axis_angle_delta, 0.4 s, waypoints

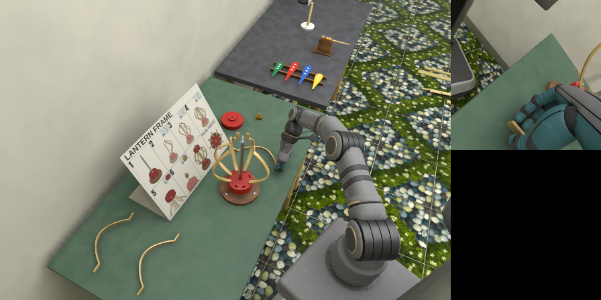R 472 -201 16, 8 4 -100, -31 95 1, 15, tips 13 25 104, 20 53 105, 5 53 106. Base. Camera 49 503 1066, 46 -44 -77, -69 -72 0

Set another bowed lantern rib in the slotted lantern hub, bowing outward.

position: 0.0 0.0 -0.4; rotation: -0.83 -0.56 0.01 0.1; gripper: 0.9; thumb: 0.0 0.4 0.0; index: 0.0 -0.3 0.0; middle: 0.0 -0.4 0.0
base: 0.0 0.0 0.0
